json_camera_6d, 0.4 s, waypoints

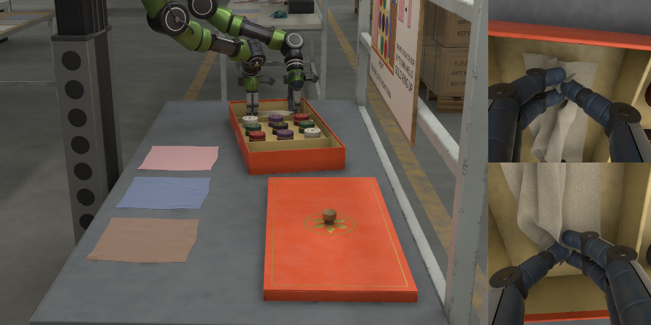R 26 -176 2341, 2 94 34, 12 34 -93, 0, tips 0 -9 145, 12 1 147, -12 1 146. L 183 -184 2358, 2 94 34, 12 34 -93, 0, tips 0 0 143, 12 -12 145, -12 -11 145. Base. Camera 1480, -2 -94 -34
{"right": {"position": [0.026, -0.176, 2.341], "rotation": [0.993, -0.059, 0.106, 0.120, 0.336, -0.934], "gripper": 0.000, "thumb": [0.000, -0.009, 0.145], "index": [0.012, 0.001, 0.147], "middle": [-0.012, 0.001, 0.146]}, "left": {"position": [0.183, -0.184, 2.358], "rotation": [0.993, -0.058, 0.103, 0.116, 0.339, -0.933], "gripper": 0.000, "thumb": [0.000, 0.000, 0.143], "index": [0.012, -0.012, 0.145], "middle": [-0.012, -0.011, 0.145]}, "base": [0.000, 0.000, 0.000]}

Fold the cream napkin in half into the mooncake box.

{"right": {"position": [0.027, -0.162, 2.341], "rotation": [0.993, -0.063, 0.103, 0.118, 0.337, -0.934], "gripper": 0.000, "thumb": [0.000, 0.017, 0.130], "index": [0.012, -0.019, 0.135], "middle": [-0.012, -0.017, 0.136]}, "left": {"position": [0.184, -0.172, 2.359], "rotation": [0.993, -0.060, 0.101, 0.116, 0.340, -0.933], "gripper": 0.000, "thumb": [0.000, -0.019, 0.130], "index": [0.012, 0.005, 0.138], "middle": [-0.012, 0.004, 0.138]}, "base": [0.000, -0.001, 0.000]}
